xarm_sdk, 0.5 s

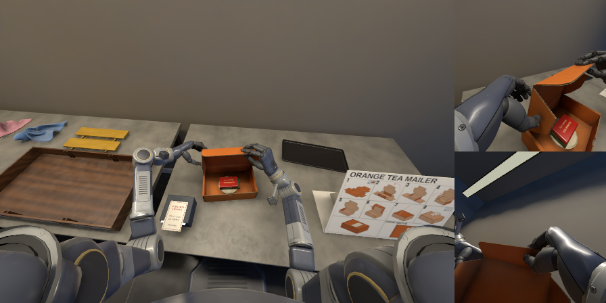R 484 -70 1045, 57 81 -11, 17 2 99, 0, tips 18 43 123, 21 55 127, 5 52 125, -13 49 122, -27 49 110. L 510 110 975, -7 -73 -69, -91 33 -26, 45, tips 15 -17 124, 21 -78 125, 4 -78 125, -13 -78 122, -27 -80 109. Base. Head 0 52. Camera 106 1 1525, 62 0 -78, 0 -100 0
right.set_servo_cartesian([484.0, -70.0, 1045.5, 96.5, -7.5, 144.1])
right.set_gripper_position(0)
right.move_thumb(18.2, 42.9, 122.9)
right.move_index(21.0, 55.2, 126.7)
right.move_middle(4.8, 52.5, 125.2)
right.move_ring(-12.9, 49.3, 121.8)
right.move_little(-27.5, 49.1, 109.6)
left.set_servo_cartesian([510.0, 110.3, 974.7, -158.9, -42.8, -124.8])
left.set_gripper_position(401)
left.move_thumb(14.9, -17.4, 123.9)
left.move_index(20.7, -77.8, 125.3)
left.move_middle(3.8, -77.6, 125.1)
left.move_ring(-12.7, -78.0, 121.7)
left.move_little(-27.5, -80.2, 109.4)
base.move(0.0, 0.0, 0.0)
head.move(0.0, 51.5)

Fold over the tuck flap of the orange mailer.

right.set_servo_cartesian([486.1, -69.4, 1019.5, 81.6, 9.8, 143.6])
right.move_thumb(15.6, 63.9, 112.9)
right.move_index(19.2, 31.3, 115.7)
right.move_middle(4.8, 43.5, 120.2)
right.move_ring(-11.9, 43.3, 118.8)
right.move_little(-26.8, 47.5, 108.8)
left.set_servo_cartesian([510.7, 109.9, 974.0, -159.1, -42.9, -124.5])
left.set_gripper_position(407)
left.move_thumb(15.9, -16.1, 124.7)
left.move_little(-27.6, -80.4, 109.4)
base.move(0.1, 0.0, 0.0)
